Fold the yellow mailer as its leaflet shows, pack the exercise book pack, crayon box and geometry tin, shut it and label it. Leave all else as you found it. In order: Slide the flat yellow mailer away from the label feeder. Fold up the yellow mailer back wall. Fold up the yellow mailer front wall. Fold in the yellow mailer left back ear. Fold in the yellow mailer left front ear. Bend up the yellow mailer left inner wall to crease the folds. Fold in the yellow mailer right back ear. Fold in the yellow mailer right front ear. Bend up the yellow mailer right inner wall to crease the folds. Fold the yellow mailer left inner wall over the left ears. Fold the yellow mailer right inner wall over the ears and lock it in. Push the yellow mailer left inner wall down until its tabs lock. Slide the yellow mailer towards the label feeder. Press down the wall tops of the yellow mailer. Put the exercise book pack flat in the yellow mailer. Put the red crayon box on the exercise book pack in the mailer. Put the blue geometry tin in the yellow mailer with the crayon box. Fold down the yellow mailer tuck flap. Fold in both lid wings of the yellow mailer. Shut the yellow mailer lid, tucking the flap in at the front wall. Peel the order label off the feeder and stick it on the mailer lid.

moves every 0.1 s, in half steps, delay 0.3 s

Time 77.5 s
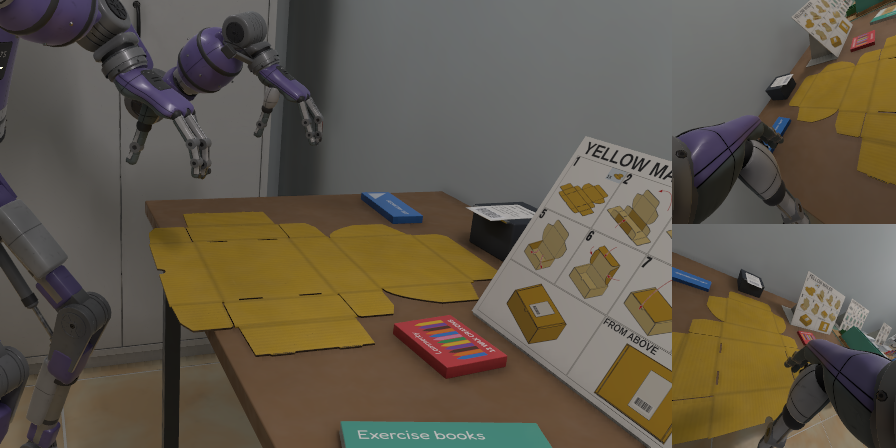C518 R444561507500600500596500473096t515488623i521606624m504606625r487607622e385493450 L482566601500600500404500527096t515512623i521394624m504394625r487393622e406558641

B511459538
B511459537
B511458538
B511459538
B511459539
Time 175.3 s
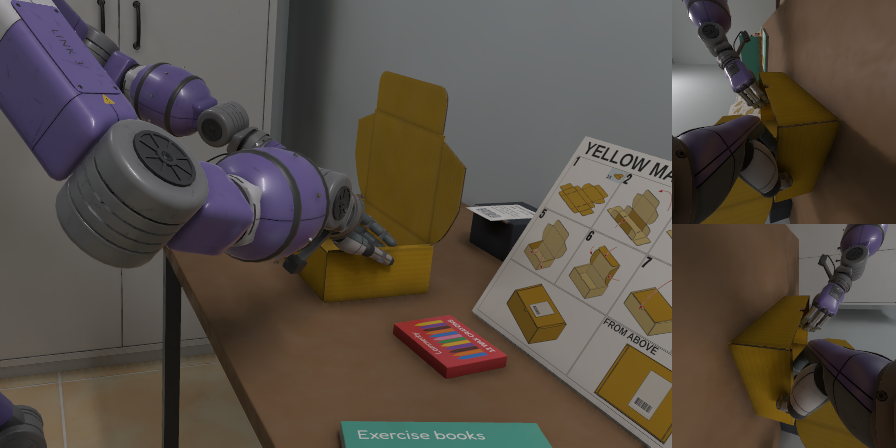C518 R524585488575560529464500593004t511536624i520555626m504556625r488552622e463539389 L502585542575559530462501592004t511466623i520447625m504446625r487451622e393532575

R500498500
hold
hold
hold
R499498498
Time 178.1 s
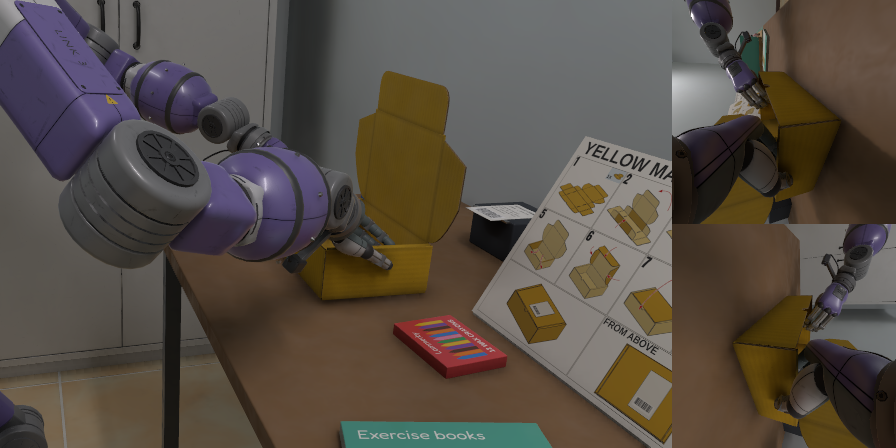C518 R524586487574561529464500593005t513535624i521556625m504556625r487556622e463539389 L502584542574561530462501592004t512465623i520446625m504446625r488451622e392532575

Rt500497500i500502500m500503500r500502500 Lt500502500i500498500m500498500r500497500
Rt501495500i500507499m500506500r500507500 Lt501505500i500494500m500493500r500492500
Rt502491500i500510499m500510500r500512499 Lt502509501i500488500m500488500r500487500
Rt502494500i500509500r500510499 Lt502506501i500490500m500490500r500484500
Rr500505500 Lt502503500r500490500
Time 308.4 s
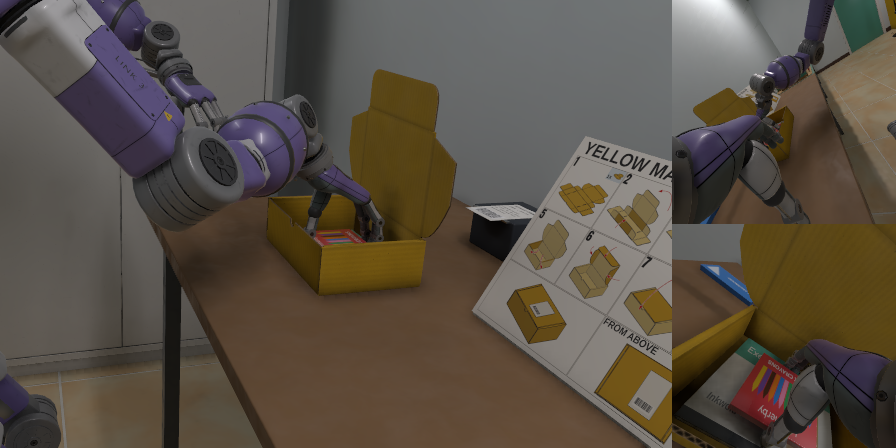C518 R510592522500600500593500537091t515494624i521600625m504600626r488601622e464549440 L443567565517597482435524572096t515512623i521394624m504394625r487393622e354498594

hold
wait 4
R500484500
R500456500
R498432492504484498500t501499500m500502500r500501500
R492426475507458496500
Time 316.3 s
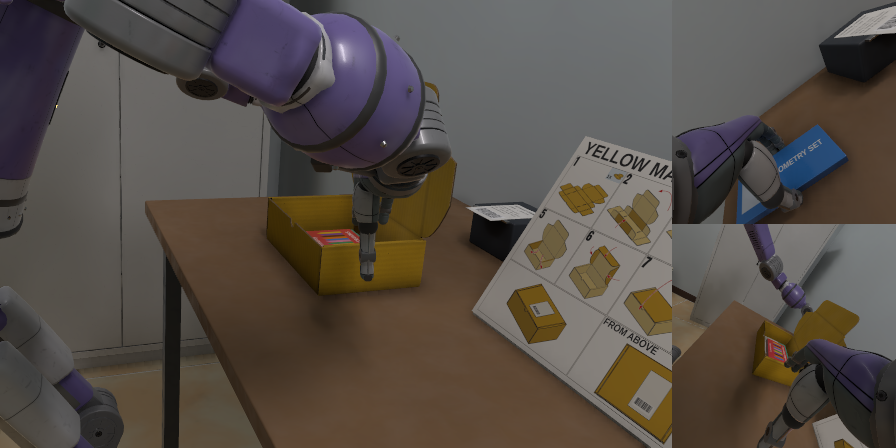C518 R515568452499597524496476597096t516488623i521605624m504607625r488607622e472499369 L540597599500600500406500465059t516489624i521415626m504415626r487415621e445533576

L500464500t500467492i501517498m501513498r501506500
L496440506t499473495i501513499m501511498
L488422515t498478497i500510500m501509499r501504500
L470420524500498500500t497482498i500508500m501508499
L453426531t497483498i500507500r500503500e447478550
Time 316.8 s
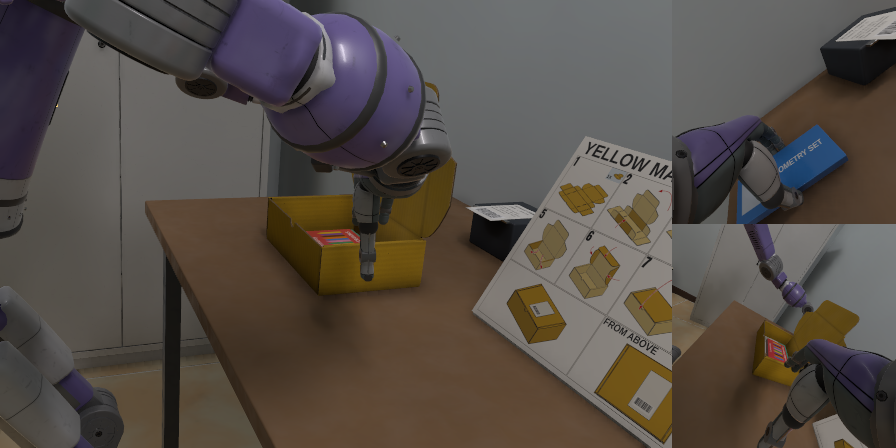C518 R515568452499597524496476597096t516488623i521605624m504607625r488607622e472499369 L540593599500600500406500465059t517489625i521415625m504415625r487416621e444532577

L440428537500496500500t498478497i500509500m500509499r500504500
L443436534t500466493i500516498m500512498r500505500
L465460520498498501500t502456488i499522497m500516497r501507499
L488484508t503454487i499523497
L500498500t503455487m500517497
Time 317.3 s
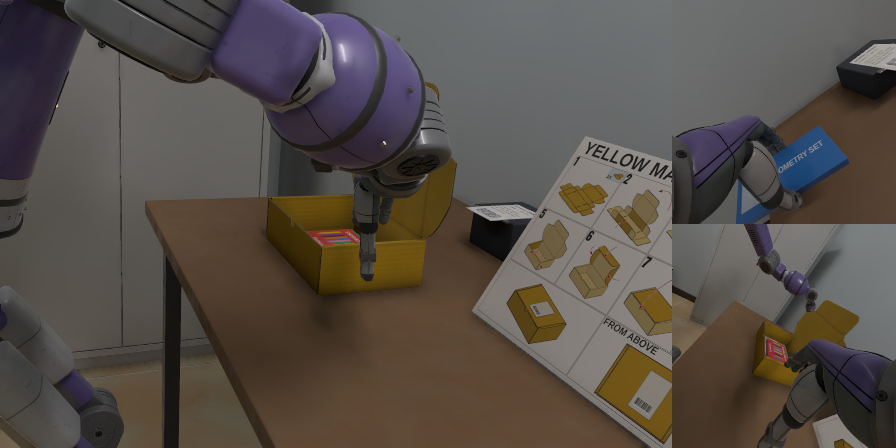C518 R515568452499597524496476597096t516488623i521605624m504607625r488607622e472499369 L531574606501600501407501463060t515490624i521415626m504415625r487415622e433527589

Lt502458488i500521497m501516497
Lt501464492i500518498m501514498 B499500500
Lt500470494i500514499m501512498r500505500 B491500500
Lt499475496i500511499m500511498 B476501501
Lt499479497i500509499m500509498r500504500 B460501502
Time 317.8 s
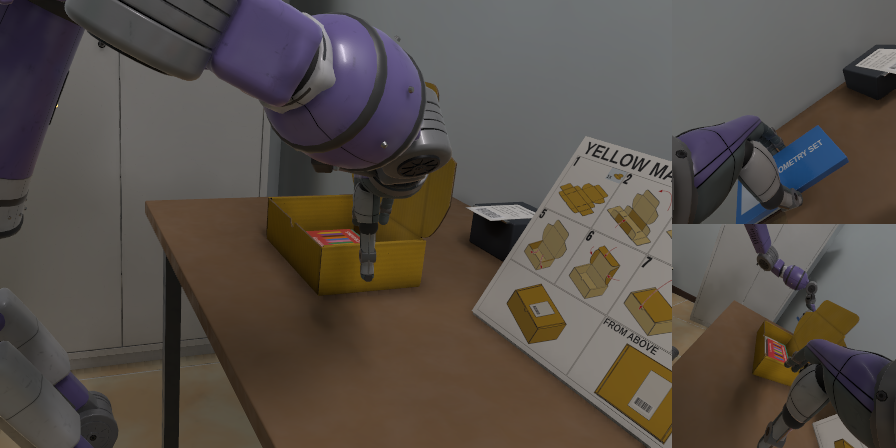C518 R515568452499597524496476597096t516488623i521605624m504607625r488607622e472499369 L526569608500600500407500462059t515489625i521416626m504416625r488416622e429526592

Lt499481498i500508500m500509499 B449501502
B444501502
Lt500473495i500512499m500511498 B447501502
Lt501462491i500518497m501514497r501506500 B457501502
Lt502455488i499522497m501516497r501507499 B470501502
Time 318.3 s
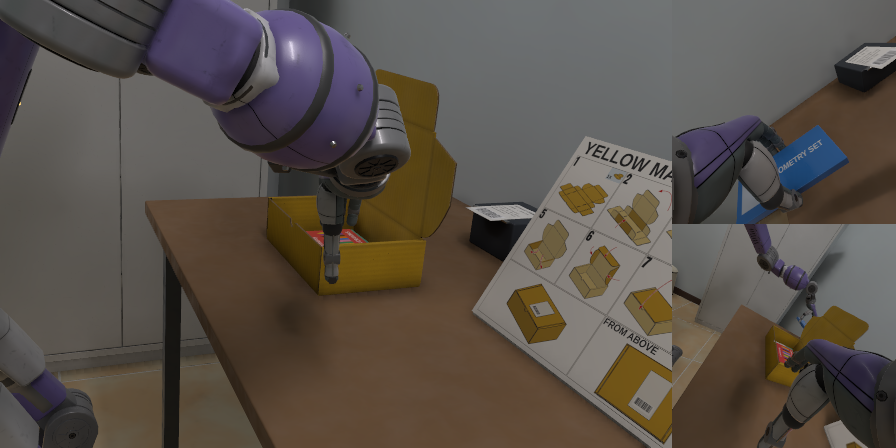C518 R502568448499597524496476597096t516488623i521605624m504607625r488607622e459499365 L512569604500600500407500462060t515490624i521416625m504416625r487415622e415526587

B487500501
Lt502458489i499520497m500515497
Lt501462491i500518498m500514497r500506500
Lt500468494i500515499m500512498r500505500
Lt500473495i500512499m501511498
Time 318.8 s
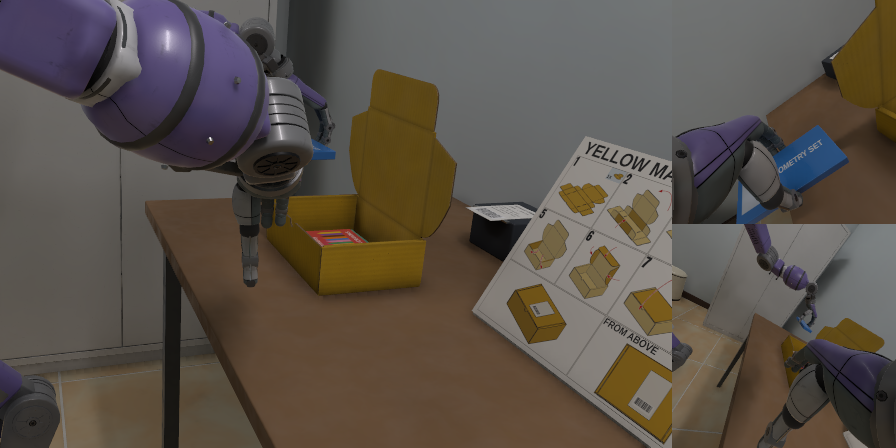C518 R483567441500597524495476597096t516488623i521605624m504607625r488607622e441499358 L492568597501600500408501461059t515490624i521416625m504416625r488416622e396526580

Lt499476497i500510500m501510499r500504500
Lt499478497i500509500m501509499
hold
Lt500473496i500512499m500510498
Lt501464492i500517498m500513497r501506499
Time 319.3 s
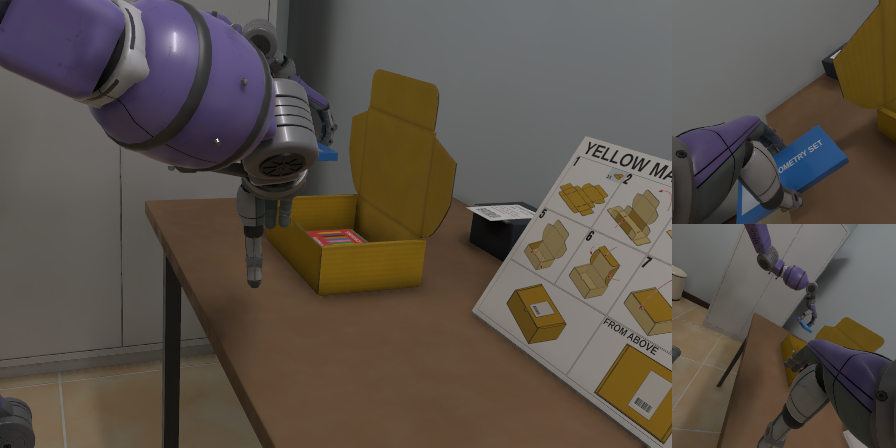C518 R484568442499597524495476597096t516488623i521605624m504607625r488607622e442499358 L493569597500600500408500462060t515490624i521416625m504416626r487416622e397526580

Lt501459490i500520497m500515497
L487496480r501507499
L467492445
L460490413t501462491i499518498m501513498r500506500
L472492397t501465493i499515499m501512498r500505500
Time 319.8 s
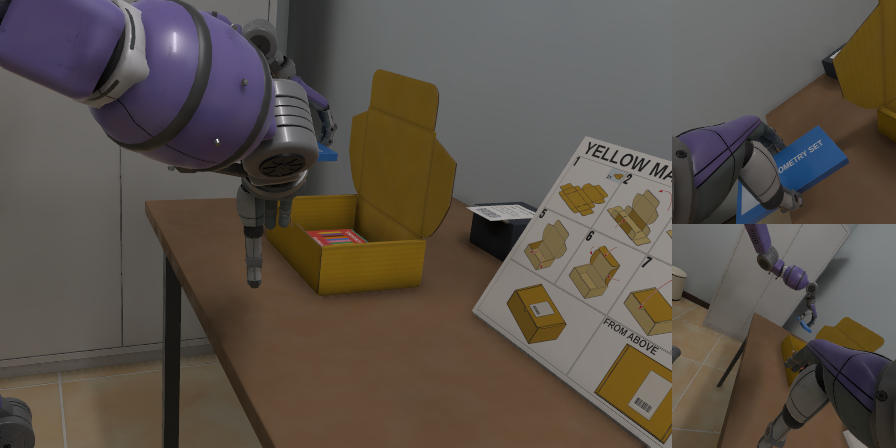C518 R484568441499597524495476597096t516488623i521605624m504607625r488607622e441499358 L493569597500600500408500462059t515490624i521416625m504416625r488416622e397526580

L490496388t500469494i499513499m500511498
L505500387498502501500t500472495i500512499r500505500
L515502389t500473496i500511499m500510498r500504500
L523502392t500474496e548520467
L531504394
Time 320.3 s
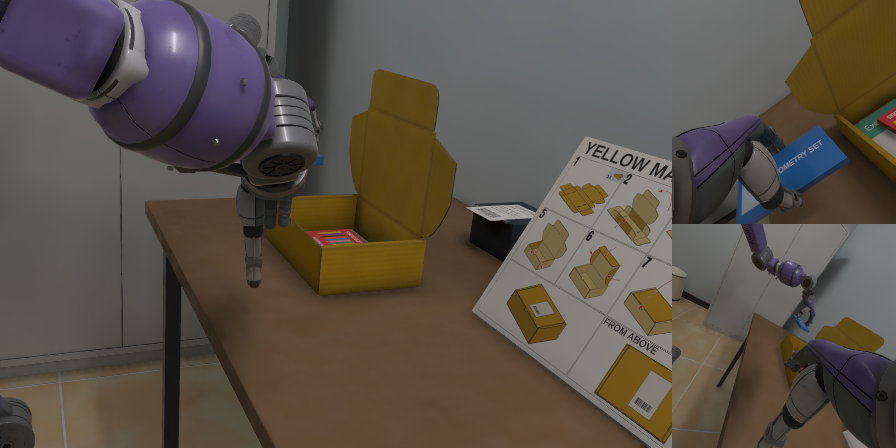C518 R484568441499597524495476597096t516488623i521605624m504607625r488607622e441499358 L487567576501600500408501461059t515490624i521416626m504416626r487416622e390530580

L537506396
L543506399t500470495i500513499m501511498r501505499
L547508399t500467494i500515499m501512498
L553510401500502500500t500466493i500516499m501513498
L556510407e566498435
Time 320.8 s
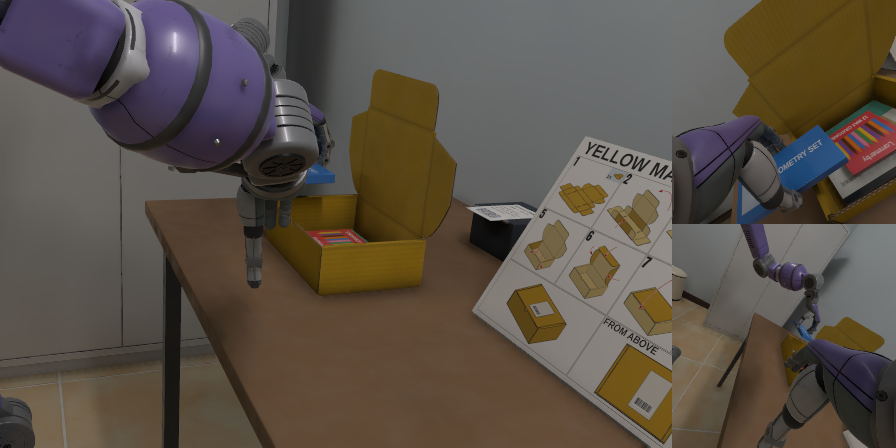C518 R484568442499597524495476597096t516488623i521605624m504607625r488607622e441499358 L493568548500600500407500462060t515490624i521416625m504416625r487416622e402536570

L554522421
L545542448
L531556473
L519556488
L507550496
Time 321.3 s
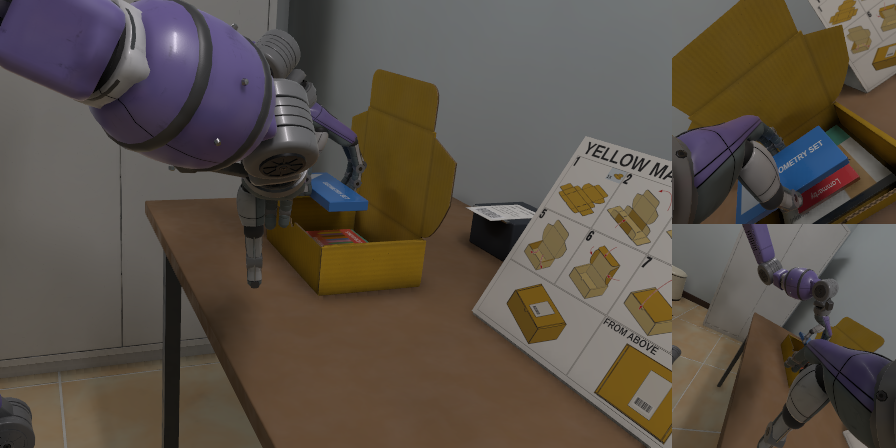C518 R484568441499597524495476597096t516488623i521605624m504607625r488607622e441499358 L506571524500600500407500463059t515490624i521416626m504416626r488416621e419537553

L502544499t501467494m500512498r500505500
L498534501
L498522501
L500512500t501468494i499514499
hold
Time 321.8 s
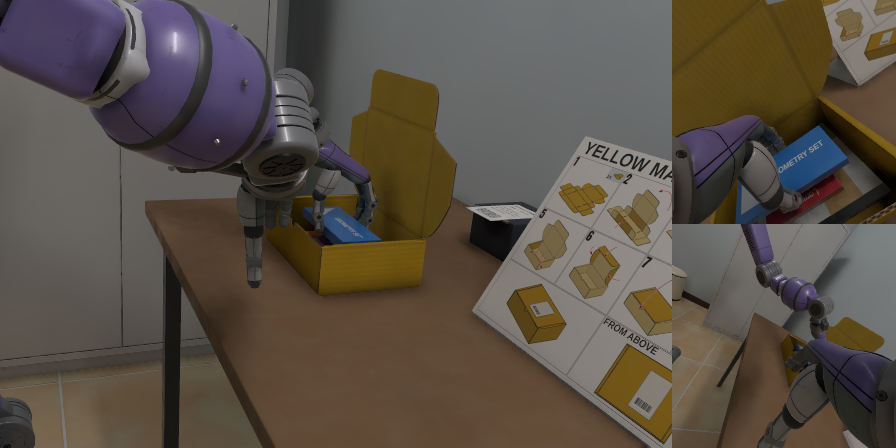C518 R484568442499597524495476597096t516488623i521605624m504607625r488607622e441499358 L511584519500600500407500463059t515490624i521416626m504416626r488416621e421541545

hold
hold
hold
hold
L501498502
hold
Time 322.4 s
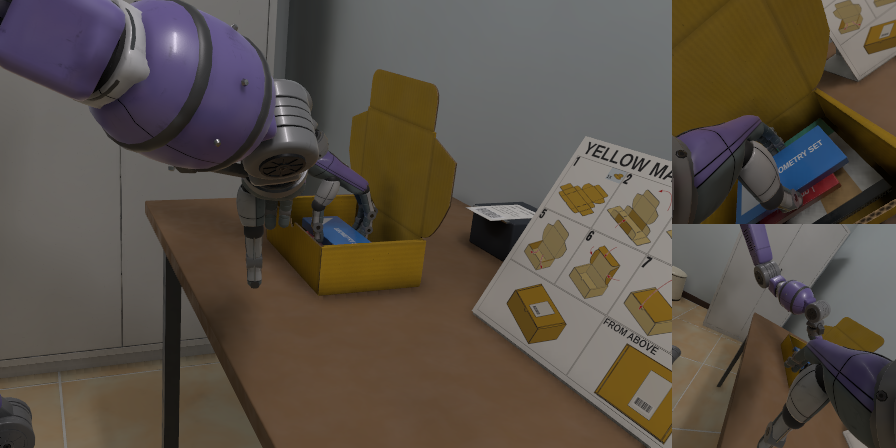C518 R484568441499597524495476597096t516488623i521605624m504607625r488607622e441499358 L511588520500600500407500463059t515490624i520416626m504416626r487416622e420542545

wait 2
L500500500t500484498i500507499m500506499r500503500
Lt500499500i500501500m500501500r500501500
Lt500501500i500499500m500499500r500499500
Lt500501500i500498500m500498500r500498500
Lt500501500i500498500m500497500r500497500
Lt500502500i500497500m500497500r500497500
Lt500509500i500492500m500492500r500492500
Lt500512500i500488500m500489500r500488500
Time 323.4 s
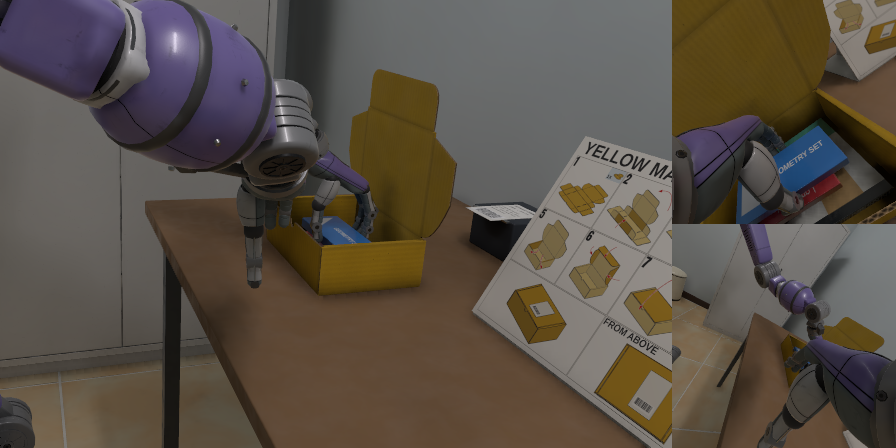C518 R484568441499597524495476597096t516488623i521605624m504607625r488607622e441499358 L511588520500600500407500463064t515493624i520414626m504414626r487414622e420542545

Lt500508500i500491500m500492500r500492500
Li500498500
L500484500
L500456500
L489432514496500506500t500495500i501503500m500505500r500505500e509474527
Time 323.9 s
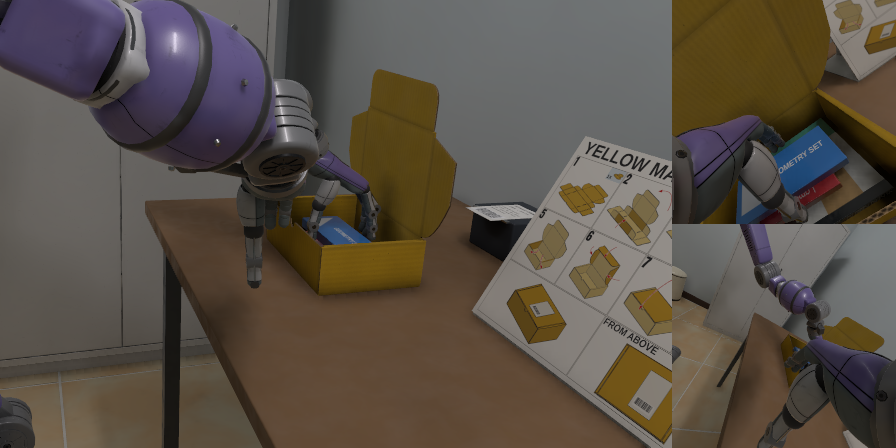C518 R484568441499597524495476597096t516488623i521605624m504607625r488607622e441499358 L511588520500600500407500463087t515504624i521401626m504403626r487403622e420542545

L471420535487498518500t500489500i501509500m500510500r500511500e504464543
L454424559479498524500t500489500i500510500m500511500r500511500e491466556
L445440573478500523500t499489500i500510500m500512500r500511500
L441448586477500516500t499489500i500510500m500512500r500511500
L443456590475500513500t500490500i500510500m500505500r500505500
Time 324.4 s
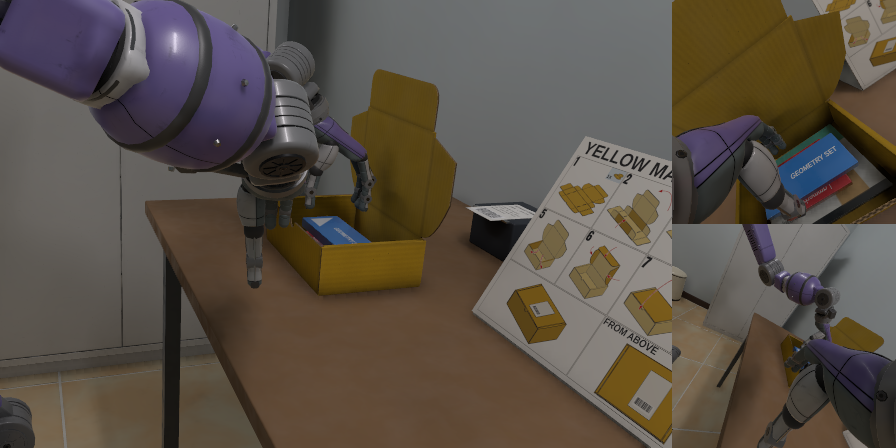C518 R484568441499597524495476597096t516488623i521605624m504607625r488607622e441499358 L507574524493600494408491462072t515496625i521410626m504410626r487411622e421537550

L446460597473500509500t500498500i500504500m500505500r500505500
L453462601473500505500t500498500i500503500
L462460605470500499500t500498499i500504499m500503499
L470460605467500497500t501488498i500509499m500504499
L490456604464498491500t500499500i500501500m500501500
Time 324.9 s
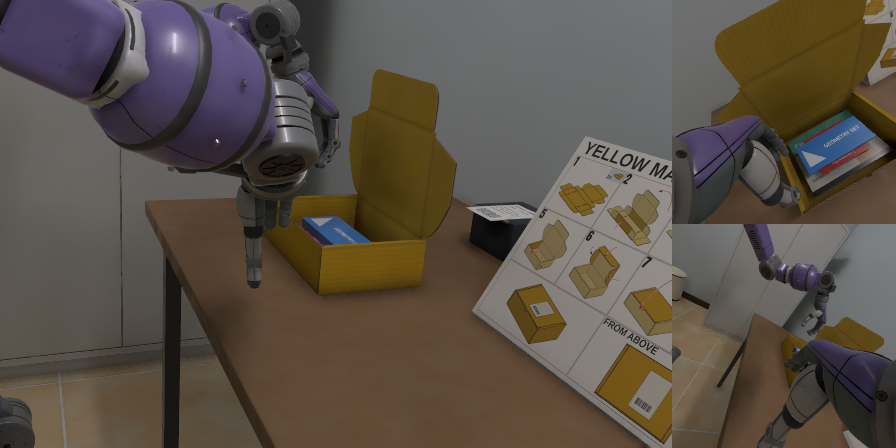C518 R484568441499597524496476597096t516488623i521605624m504607625r488607622e441499358 L493561546481595473410473466047t515485625i521422626m504422626r487422622e411533566

L515450600461498486500i500497500m500499500
L544448578460498480500
L572448549462498474500
L589454515469498475500
L597456493475498477500
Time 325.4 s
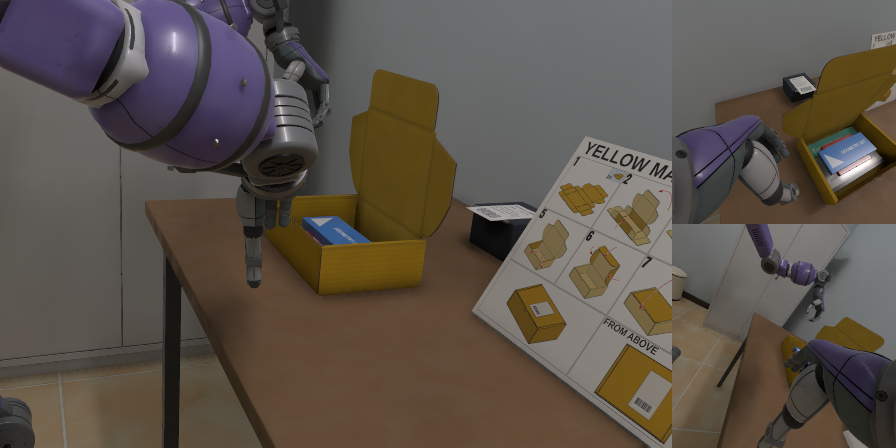C518 R484568442499597524495476597096t516488623i521605624m504607625r488607622e441499358 L491549572488582445408470475041t515481624i521425625m504425625r487424622e404526575

L579466484482498482500
L543484487493498490500
hold
hold
hold
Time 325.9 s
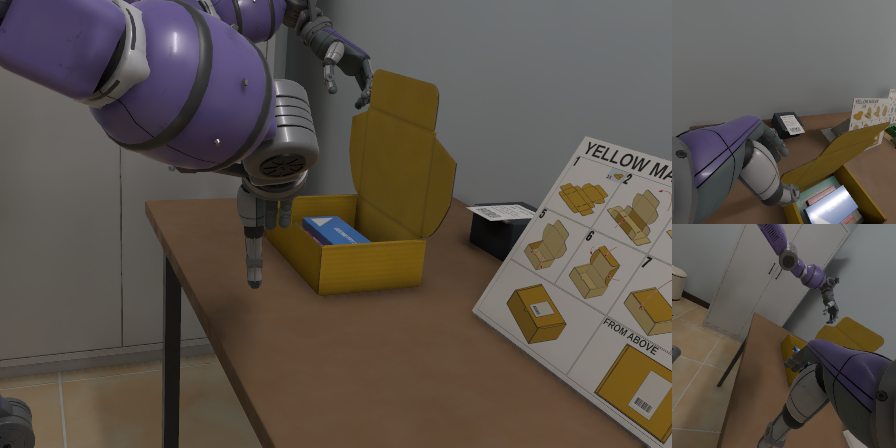C518 R484568441499597524495476597096t516488623i521605624m504607625r488607622e441499358 L511538573502567426404482481043t515482624i521424625m504424625r487424622e423511568

hold
hold
L502502499
hold
hold
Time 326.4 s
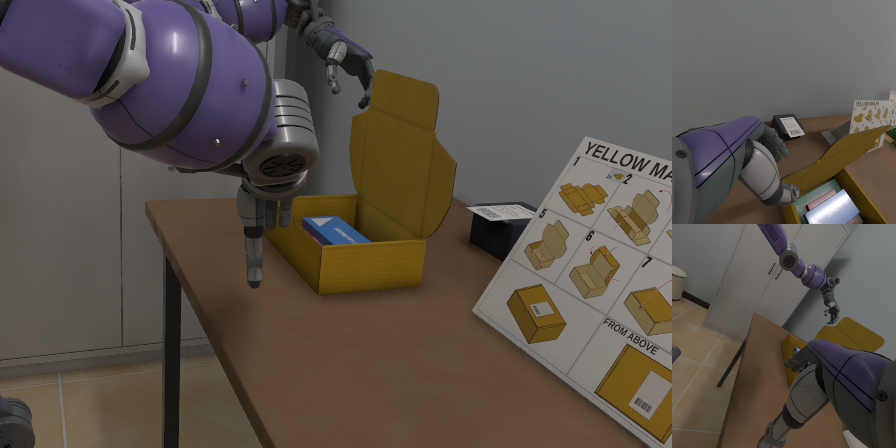C518 R484568441499597524495476597096t516488623i521605624m504607625r488607622e441499358 L512537572504567426403483480043t515482624i521424625m504424625r487424622e423511568

hold
R502454508499506503500t499507501i500495501m500494500r500494500
R506408520496512505500t499512501i500489501m500488500r500488500
R509386536494516505500t500514501i500487500m500487500r500489500
R511394548494518505500i500489500m500487501r500489500
R515402564494520505500i500489500m500488500r500489500
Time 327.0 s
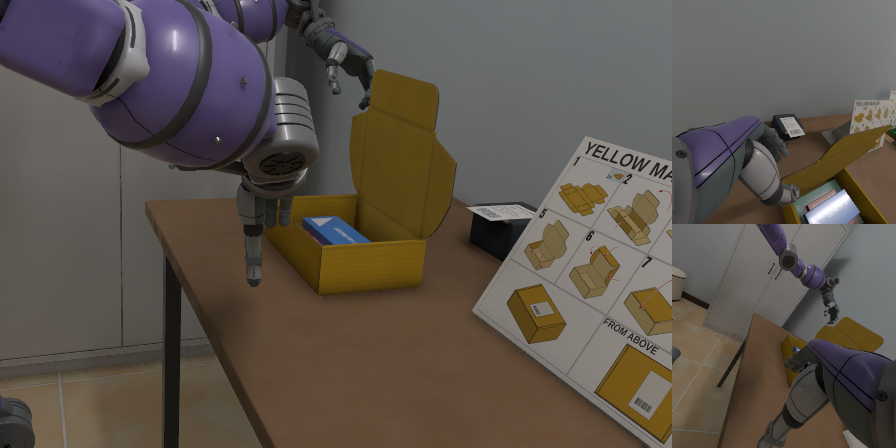C518 R484565442499597524497476597096t515489623i521604625m504605625r488605622e441497358 L513538572504567426403483480043t515482624i521424625m504424625r487424622e423511567

R518410574494524505500i500488500m500488500r500489500 L500500500
R522418583496528505500t499502498i500488500m500488500r500489500
R525426588496528502500t499508499i500495500m500495500r500494500
R529434595496530502500t500511500i500497500m500496500r500495500
R532440598498532501500t500506500m500499500r500496500
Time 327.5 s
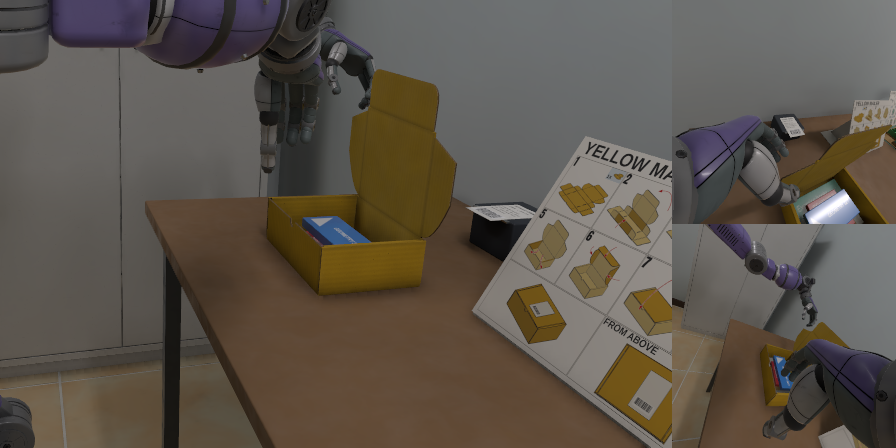C518 R487538455498598518514482597065t516504625i521583625m504584625r488586622e447503362 L512538572504567426403483480043t515482624i521424625m504424625r487424622e423511567

R536448601500534500500t501509500i500492499m500495499
R538454602502536499500t500501500i500499500m500499500
R545464601505538497500t500503500i500499500m500499500
R552470602507540496500i500503500m500501500
R557480599511542495500t500502500i500502500
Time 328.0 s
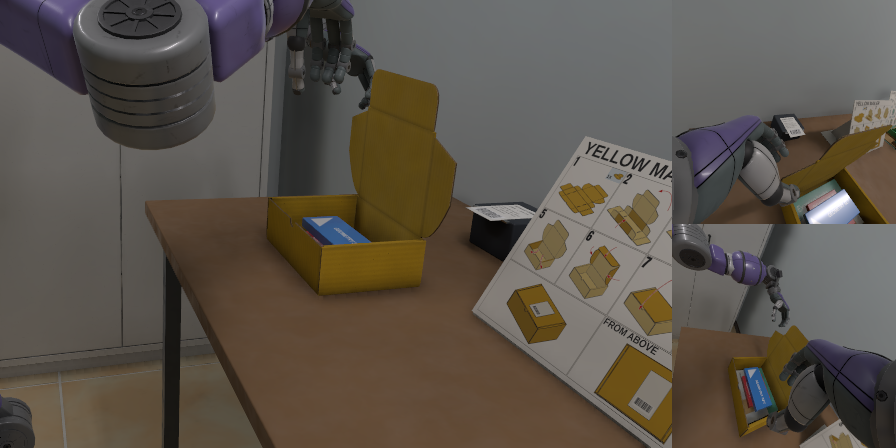C518 R496521480501599516541485590046t515514624i521575625m504576625r488577622e468513387 L512538572504567426403483480043t515482624i521424625m504424625r487424622e423511567

R561486593515542495500
R568496589519544493500e512500586
R576506583521544492500e504508579 L499500503
R583514574525544492500e498516571
R583522566527542491500
